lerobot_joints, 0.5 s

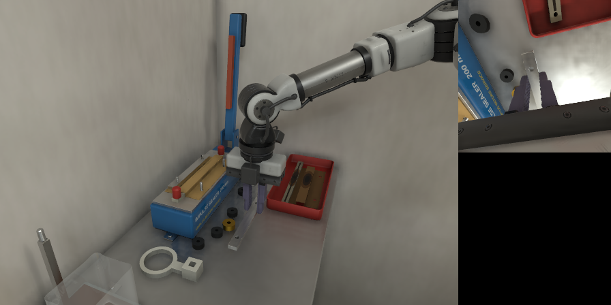R joints 56 102 -107 114 -86 70 124, 687 -14 47, 0 0 -100, -93 -38 0, 17. Torso joints 687. Base. Camera 345 405 428, 64 -64 -43, -71 -71 0
{"j1.pos": 55.9, "j2.pos": 102.0, "j3.pos": -106.8, "j4.pos": 114.4, "j5.pos": -86.0, "j6.pos": 69.9, "j7.pos": 123.9, "grip.pos": 15, "t1.pos": 686.6, "forward.pos": 0.0, "left.pos": 0.0, "turn_left.pos": 0.0}

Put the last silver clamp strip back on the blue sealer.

{"j1.pos": 53.9, "j2.pos": 106.2, "j3.pos": -98.5, "j4.pos": 103.6, "j5.pos": -76.2, "j6.pos": 78.3, "j7.pos": 114.9, "grip.pos": 8, "t1.pos": 686.6, "forward.pos": 0.0, "left.pos": 0.0, "turn_left.pos": 0.0}
